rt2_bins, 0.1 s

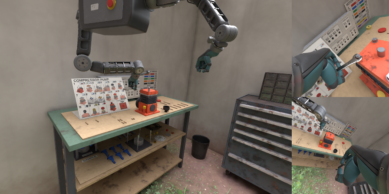R 295 -380 382, 0 1 -100, 65 76 0, 7, tips 17 31 106, 18 62 107, 7 44 74, -10 40 66. L 341 128 194, 4 2 -100, -50 -86 -4, 2, tips 18 -34 106, 19 -57 107, 7 -45 62, -10 -43 55. Base. Camera -560 -549 425, 83 51 -24, 54 -84 6

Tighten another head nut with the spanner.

0 128 128 128 128 128 128 239 128 128 128 128 128 128 128 128 128 128 128 128 131 132 128 128 128 113 255 128 128 128 128 128 128 128 128 128 128 128 128 128 128 128
